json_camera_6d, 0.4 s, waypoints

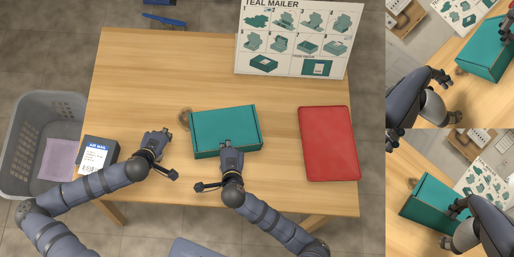R 108 99 1379, 2 5 100, 2 -100 5, 44, tips 15 18 124, 24 77 125, 7 77 125, -10 41 60, -22 40 55. L -98 67 1351, 6 23 97, -32 92 -20, 54, tips 15 -12 124, 24 -81 125, 7 -81 125, -10 -40 66, -22 -39 60. Base. Camera 2124, -1 -39 -92
{"right": {"position": [0.108, 0.099, 1.379], "rotation": [-1.000, -0.019, 0.017, 0.020, -0.999, 0.051], "gripper": 0.044, "thumb": [0.015, 0.018, 0.124], "index": [0.024, 0.077, 0.125], "middle": [0.007, 0.077, 0.125], "ring": [-0.010, 0.041, 0.060], "little": [-0.022, 0.040, 0.055]}, "left": {"position": [-0.098, 0.067, 1.351], "rotation": [0.945, 0.300, -0.133, -0.322, 0.925, -0.202], "gripper": 0.054, "thumb": [0.015, -0.012, 0.124], "index": [0.024, -0.081, 0.125], "middle": [0.007, -0.081, 0.125], "ring": [-0.010, -0.040, 0.066], "little": [-0.022, -0.039, 0.060]}, "base": [0.000, 0.000, 0.000]}

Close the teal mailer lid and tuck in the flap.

{"right": {"position": [0.108, 0.095, 1.381], "rotation": [-1.000, -0.019, 0.017, 0.020, -0.998, 0.051], "gripper": 0.042, "thumb": [0.015, 0.018, 0.124], "index": [0.024, 0.075, 0.125], "middle": [0.007, 0.078, 0.125], "ring": [-0.010, 0.041, 0.060], "little": [-0.021, 0.040, 0.055]}, "left": {"position": [-0.098, 0.067, 1.351], "rotation": [0.943, 0.301, -0.140, -0.325, 0.924, -0.202], "gripper": 0.054, "thumb": [0.015, -0.013, 0.124], "index": [0.024, -0.081, 0.125], "middle": [0.007, -0.081, 0.125], "ring": [-0.009, -0.040, 0.065], "little": [-0.021, -0.039, 0.060]}, "base": [0.000, 0.000, 0.000]}
